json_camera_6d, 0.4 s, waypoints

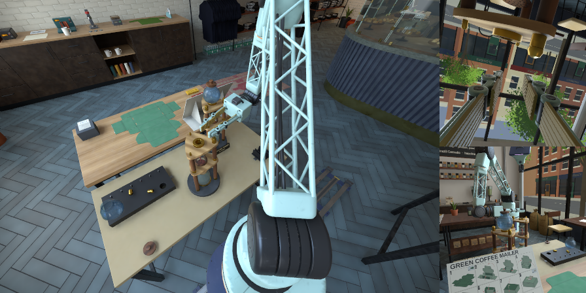R -51 -77 725, -68 59 -44, 73 58 -36, 38. Base. Camera 1661, 0 -66 -75
{"arm": {"position": [-0.051, -0.077, 0.725], "rotation": [-0.041, 0.566, 0.823, 0.729, 0.580, -0.363], "gripper": 0.038}, "base": [0.000, 0.000, 0.000]}

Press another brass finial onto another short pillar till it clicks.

{"arm": {"position": [-0.116, -0.058, 0.721], "rotation": [-0.027, 0.210, 0.977, 0.866, 0.493, -0.082], "gripper": 0.041}, "base": [0.000, 0.000, 0.000]}
